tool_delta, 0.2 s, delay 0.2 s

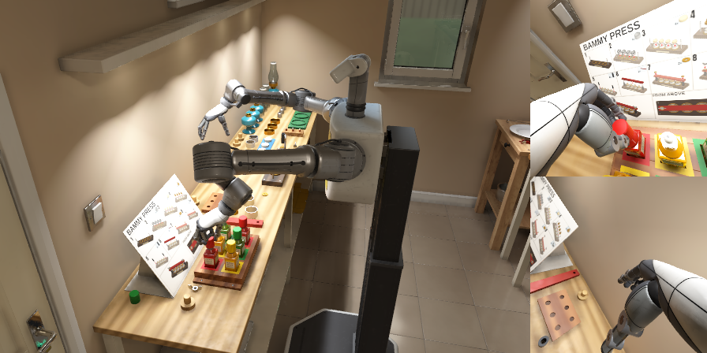R -235 751 1794, 0 100 0, -96 0 -28, 104, tips 9 -10 133, 25 112 135, 6 113 135, -11 113 131. L -206 919 1219, -4 99 14, 94 -1 34, 23, tips 15 -29 134, 27 -68 136, 6 -69 135, -11 -47 60. Base. Camera 1915, 0 48 88, 100 0 0

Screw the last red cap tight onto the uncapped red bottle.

R500501500r500500500 L500501503484500600485t505464486i496521492m500516493r500500500 B500500500
